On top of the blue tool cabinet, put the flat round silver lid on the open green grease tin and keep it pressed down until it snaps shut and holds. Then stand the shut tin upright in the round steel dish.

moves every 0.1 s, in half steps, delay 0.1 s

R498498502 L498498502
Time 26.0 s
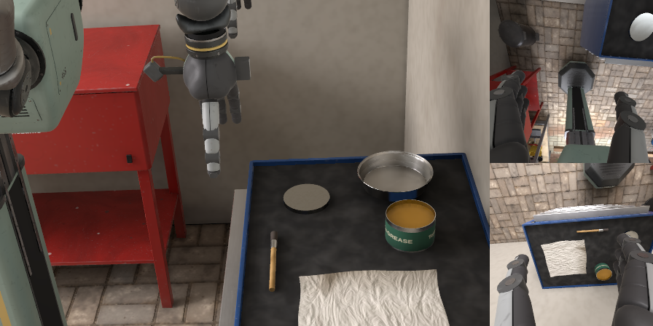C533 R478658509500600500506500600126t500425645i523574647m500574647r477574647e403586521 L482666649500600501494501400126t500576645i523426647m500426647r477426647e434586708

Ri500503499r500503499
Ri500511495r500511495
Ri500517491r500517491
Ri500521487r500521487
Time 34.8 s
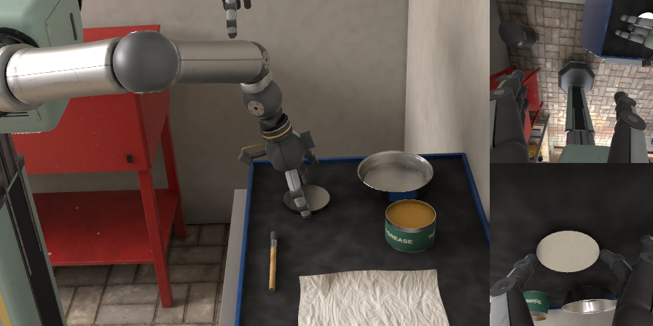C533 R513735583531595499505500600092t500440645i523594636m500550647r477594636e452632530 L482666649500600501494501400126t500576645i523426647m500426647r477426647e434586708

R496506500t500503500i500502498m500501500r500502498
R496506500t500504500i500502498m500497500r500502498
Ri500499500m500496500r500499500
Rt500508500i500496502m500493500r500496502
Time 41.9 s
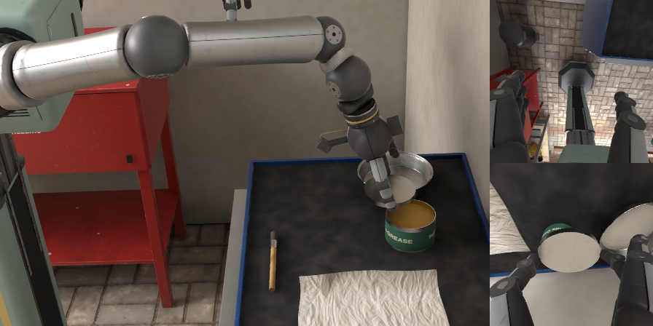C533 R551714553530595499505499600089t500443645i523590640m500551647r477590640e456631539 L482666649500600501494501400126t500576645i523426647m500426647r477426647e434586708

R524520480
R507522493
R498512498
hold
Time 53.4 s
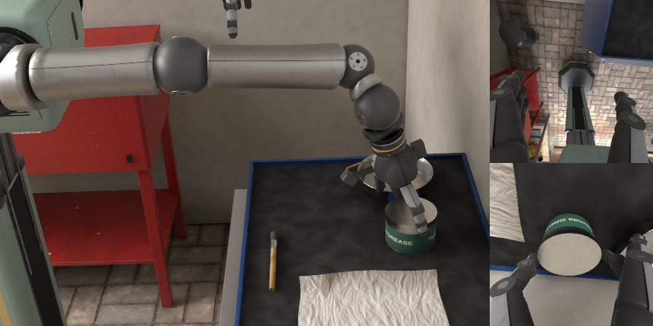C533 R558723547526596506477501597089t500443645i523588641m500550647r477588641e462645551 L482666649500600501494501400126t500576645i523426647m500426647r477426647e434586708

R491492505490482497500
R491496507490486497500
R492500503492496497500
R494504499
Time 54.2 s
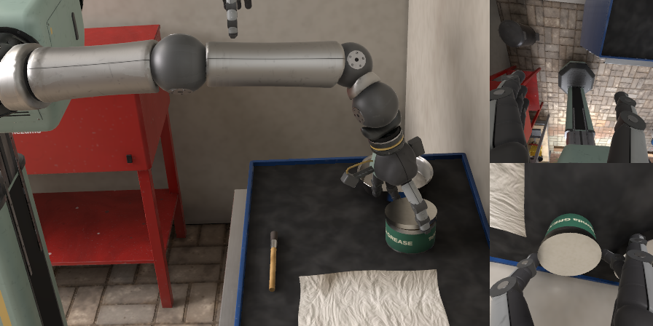C533 R558723547527596503468506595089t500443645i523588641m500550647r477588641e461643549 L482666649500600501494501400126t500576645i523426647m500426647r477426647e434586708

R494504497508500503500
R494500501506500501500
R494500501
hold
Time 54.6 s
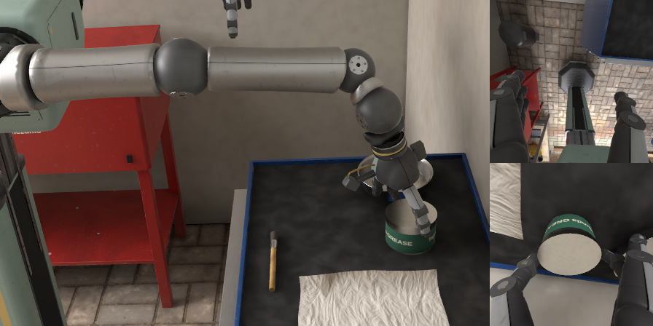C533 R558724547525596508468501595089t500443645i523588641m500550647r477588641e462646551 L482666649500600501494501400126t500576645i523426647m500426647r477426647e434586708

hold
R492502499502500498500t500508501m500488500
R492504499504500496500t500503500m500496500
Rt500499500i500501500m500501500r500501500
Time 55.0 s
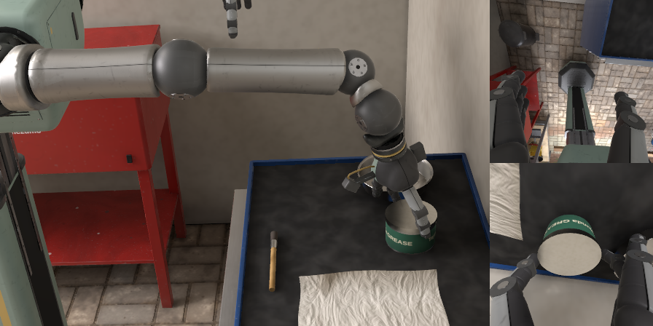C533 R558724547526596509468500595089t500443645i523588641m500550647r477588641e462646550 L482666649500600501494501400126t500576645i523426647m500426647r477426647e434586708

hold
Rt500499500
Rt500499500m500501500
Rt500497500i500499501m500503500r500499501
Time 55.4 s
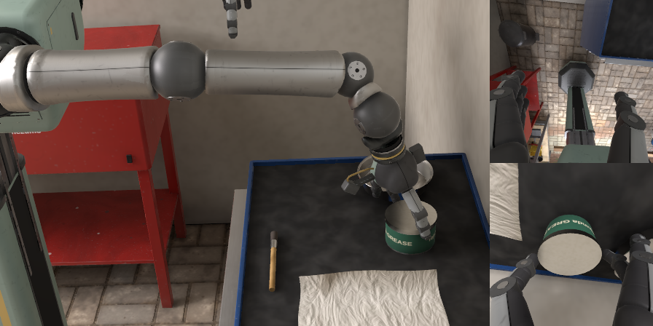C533 R558724547527596510468500595093t500442645i523588641m500552647r477588641e461645548 L482666649500600501494501400126t500576645i523426647m500426647r477426647e434586708

Rt500494500i500504497m500507500r500504497
Rt500496500i500509493m500506500r500509493
Rt500499500i500510492r500510492
Rt500501500
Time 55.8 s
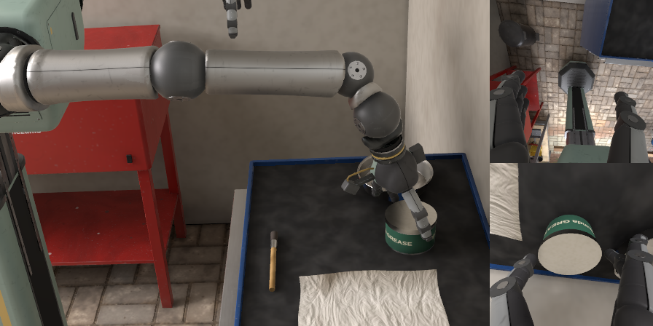C533 R558724547527596510468500595103t500437645i523590639m500558647r477590639e461645548 L482666649500600501494501400126t500576645i523426647m500426647r477426647e434586708

R494496501i500507495r500507495
R494488501500500498500t500501500
R496480502502500498500t500503500i500508493m500499500r500508493
R494478501502500498500t500505500m500496500
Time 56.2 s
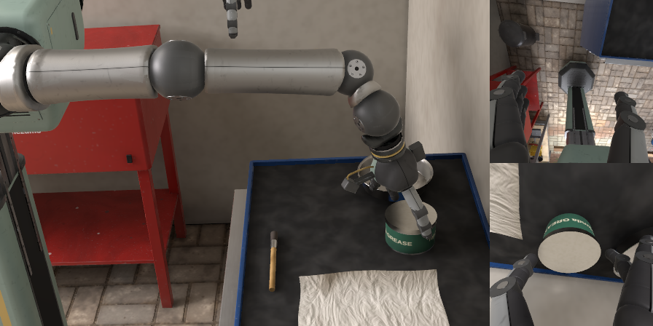C533 R558723547528596510468500595102t500439645i523597634m500559647r477597634e461645547 L482666649500600501494501400126t500576645i523426647m500426647r477426647e434586708

R496480504i500504496m500494501r500504496
R496488502500500498500t500500499i500502498m500500499r500502498
Rt500502500m500499500
Rt500505501i500499501m500491500r500499501
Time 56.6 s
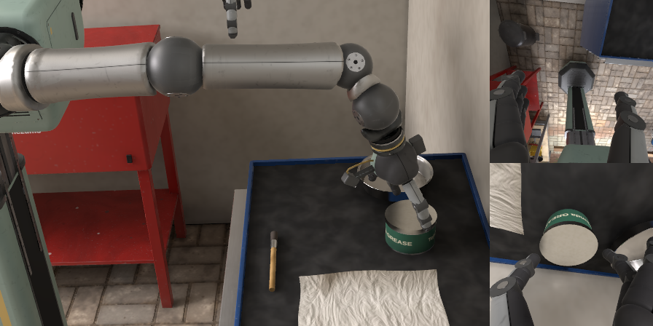C533 R558720547529595511468499595095t500442645i523602630m500555647r477602630e460643546 L482666649500600501494501400126t500576645i523426647m500426647r477426647e434586708

R494498501t500500501i500501500m500499500r500501500
Rt500502500m500498500
Rt500505499m500497499
Rt500509499m500492499
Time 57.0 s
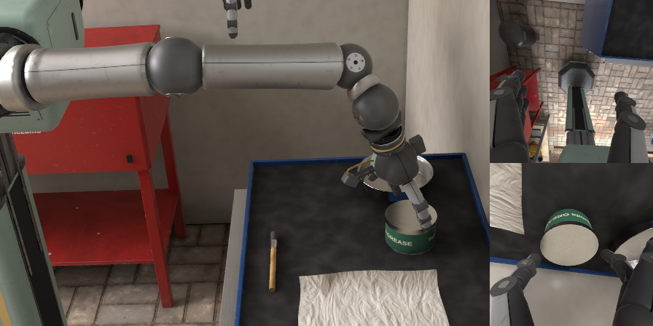C533 R558720547529595511468499595090t500444645i523602630m500552647r477602630e460643546 L482666649500600501494501400126t500576645i523426647m500426647r477426647e434586708

Rt500510500m500490500
Rt500509500m500495500
Rt500501500
Rt500501500i500500499m500490499r500500499
